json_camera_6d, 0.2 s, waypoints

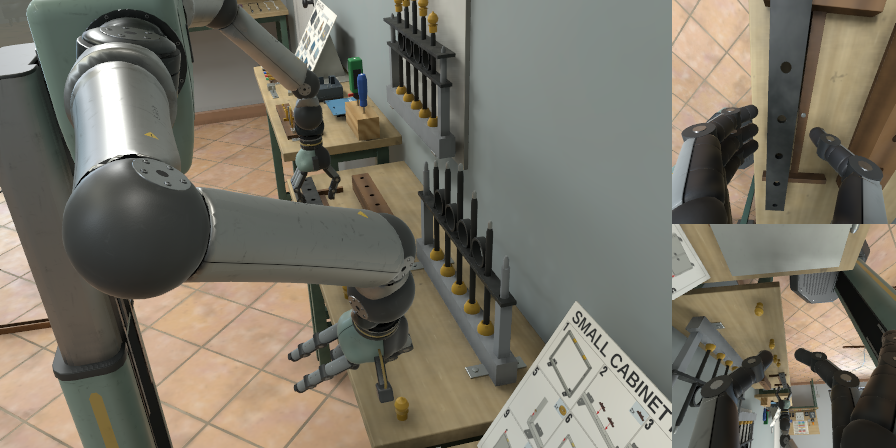R 47 195 933, -2 52 85, -98 17 -13, 24, tips 0 -22 145, 23 102 129, 0 20 147, -23 103 129. L -52 -75 1763, 8 87 48, 98 -16 13, 59, tips 0 39 145, 23 -38 147, 0 -38 147, -23 -38 147. Base. Camera 1618, -8 -87 -48
{"right": {"position": [0.047, 0.195, 0.933], "rotation": [0.208, 0.836, -0.508, -0.978, 0.167, -0.126], "gripper": 0.024, "thumb": [0.000, -0.022, 0.145], "index": [0.023, 0.102, 0.129], "middle": [0.000, 0.020, 0.147], "ring": [-0.023, 0.103, 0.129]}, "left": {"position": [-0.052, -0.075, 1.763], "rotation": [-0.197, -0.458, 0.867, 0.977, -0.165, 0.135], "gripper": 0.059, "thumb": [0.000, 0.039, 0.145], "index": [0.023, -0.038, 0.147], "middle": [0.000, -0.038, 0.147], "ring": [-0.023, -0.038, 0.147]}, "base": [0.000, 0.000, 0.000]}

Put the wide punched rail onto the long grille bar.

{"right": {"position": [0.047, 0.195, 0.933], "rotation": [0.208, 0.836, -0.508, -0.978, 0.167, -0.126], "gripper": 0.024, "thumb": [0.000, -0.023, 0.145], "index": [0.023, 0.102, 0.129], "middle": [0.000, 0.019, 0.146], "ring": [-0.023, 0.103, 0.129]}, "left": {"position": [-0.053, -0.061, 1.770], "rotation": [-0.197, -0.458, 0.867, 0.977, -0.165, 0.135], "gripper": 0.051, "thumb": [0.000, 0.034, 0.145], "index": [0.023, -0.033, 0.147], "middle": [0.000, -0.033, 0.147], "ring": [-0.023, -0.033, 0.147]}, "base": [0.000, 0.000, 0.001]}
